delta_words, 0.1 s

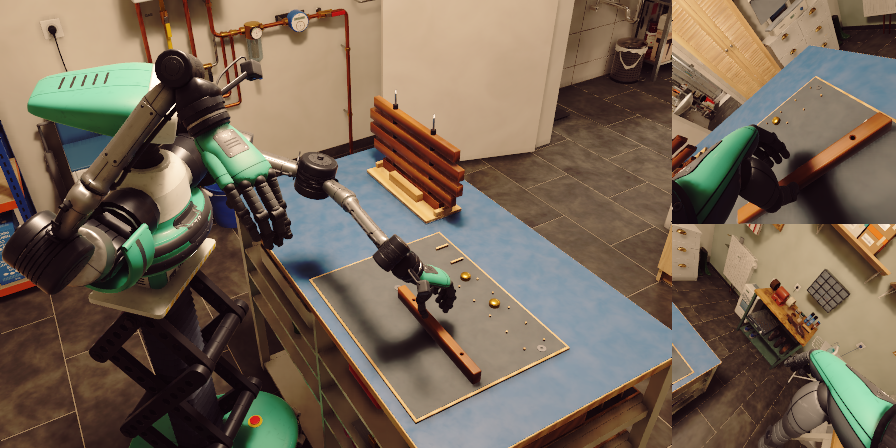R -136 502 723, 0 100 0, 70 0 -71, 96, tips 15 -12 123, 21 106 124, 4 106 125, -13 107 122, -28 104 102. L 182 1013 1053, 1 100 -1, -91 0 -41, 35, tips 15 -22 124, 21 -72 125, 4 -73 125, -12 -73 122, -28 -75 109. Base. Camera 1096, -3 58 81, 100 5 0

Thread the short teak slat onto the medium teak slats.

R away 1 L right 3 down 12 near 12 cw 2 close 1t500500500i500500500m500500501l500500500 B500500500
